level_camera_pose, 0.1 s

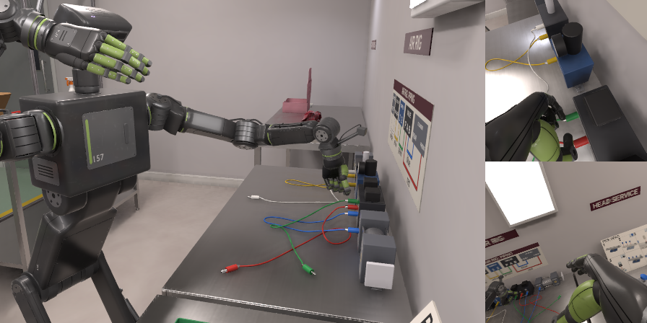R -221 39 784, 61 56 57, 73 -10 -68, 96, tips 15 -12 123, 21 106 124, 4 106 125, -13 107 122, -28 104 102. L 329 448 1158, 24 84 -49, -16 -46 -87, 14, tips 17 -27 106, 17 -67 107, 6 -44 72, -10 -40 63, -22 -40 57. Base. Camera 520, 0 28 96, 100 0 0
R445510446561556557573490432096t500500500i500500500m500500500r500500500l500500500 L582612539524584451484454413014t500500500i500500500m500500500r500500500l500500500 B500500500

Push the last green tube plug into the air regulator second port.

L574607531522585453473459413013i500499500m500501502r500500503l500500501
